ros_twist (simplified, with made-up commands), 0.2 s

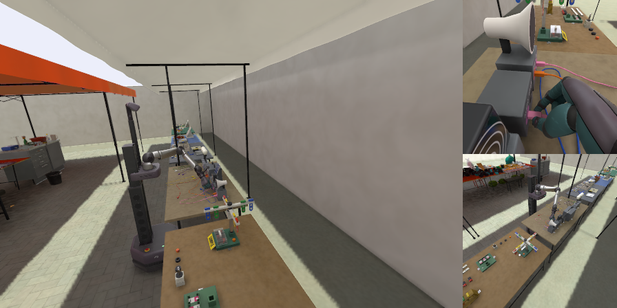R 624 -284 56, 54 -14 -83, -25 -97 0, 0, tips 12 38 124, 16 58 126, 6 45 62, -10 43 56, -22 42 51. Base. Camera 325 -2024 882, 28 92 -27, 95 -30 -5

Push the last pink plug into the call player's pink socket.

twist: {linear: {x: 0.000, y: 0.000, z: 0.000}, angular: {x: 0.00, y: 0.00, z: 0.00}}
gripper: {position: 0.000}
thumb: {thumb_x: -0.030, thumb_y: -0.145, thumb_z: 0.068}
index: {index_x: -0.030, index_y: 0.170, index_z: 0.087}
middle: {middle_x: 0.000, middle_y: 0.000, middle_z: 0.000}
ring: {ring_x: 0.000, ring_y: 0.000, ring_z: 0.000}
little: {little_x: 0.000, little_y: 0.000, little_z: 0.000}
cmd_vel: {linear: {x: 0.000, y: 0.000}, angular: {z: 0.00}}
